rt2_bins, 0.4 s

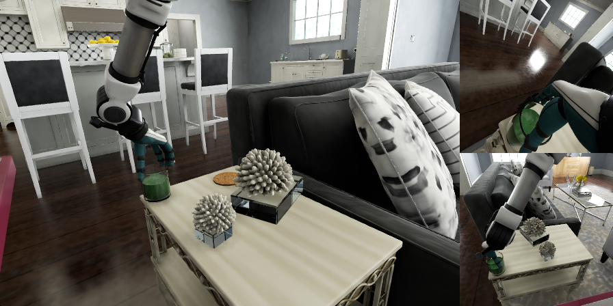R 660 340 86, 0 0 -100, 83 55 0, 94, tips 15 -8 124, 21 100 125, 4 101 125, -12 100 121. Camera 439 -381 373, 53 78 -33, 81 -58 -5

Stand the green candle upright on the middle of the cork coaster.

0 127 128 117 128 129 128 37 128 132 129 128 126 129 128 128 128 128 126 128
